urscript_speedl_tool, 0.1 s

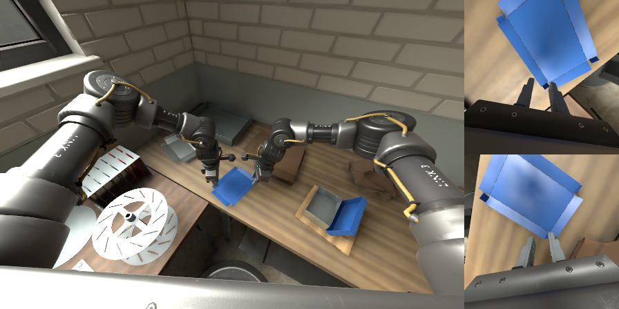R 103 608 384, -20 98 4, -3 -5 100, 27. L -75 608 378, 5 100 2, 3 2 -100, 30. Base. Head 3 49. Camera 1421, 0 75 66, 100 0 0

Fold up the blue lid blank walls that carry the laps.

speedl(in_tool([0.016, -0.128, 0.034, -0.35, 0.15, 1.50]), a=5) # right
rq_move(255) # right
speedl(in_tool([0.049, -0.096, 0.039, -0.09, -0.08, 1.51]), a=5) # left
rq_move(255) # left
set_base([0.000, 0.000, 0.00])
set_head([0.00, 0.00])
